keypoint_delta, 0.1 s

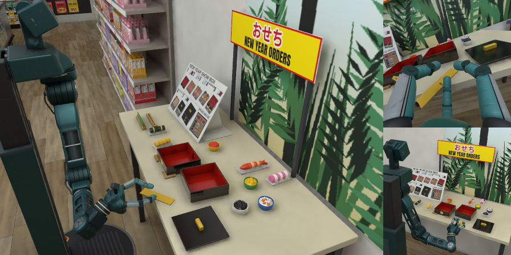R -158 755 854, 96 3 29, 17 74 -65, 32, tips 0 -24 153, 21 12 152, -21 12 152. Base. Camera 810, -1 49 87, 100 2 0

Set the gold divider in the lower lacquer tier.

R497505489494496514486523540t500500500i500500500m500500500 B500500500
